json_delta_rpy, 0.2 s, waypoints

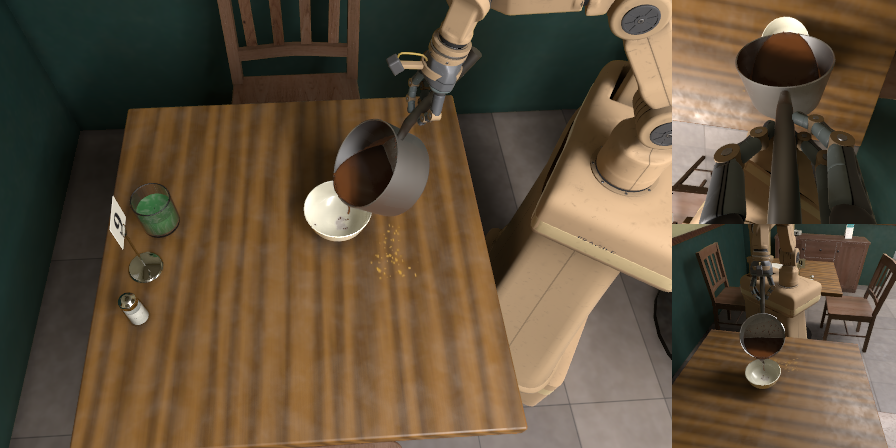R 217 -350 312, 15 -14 -98, -72 -70 -1, 8, tips 0 -13 122, 10 14 123, -10 5 123. Camera 857 -145 1032, -45 -26 -86, -50 86 0

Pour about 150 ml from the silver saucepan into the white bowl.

{"arm": {"position": {"x": 4.0, "y": -4.0, "z": 3.5}, "rotation": {"roll": 0.5, "pitch": 0.6, "yaw": 0.0}, "grip": 0.00, "thumb": {"thumb_x": 0.0, "thumb_y": 22.4, "thumb_z": -12.8}, "index": {"index_x": 0.0, "index_y": -20.4, "index_z": -9.4}, "middle": {"middle_x": 0.0, "middle_y": -14.2, "middle_z": -7.7}}}
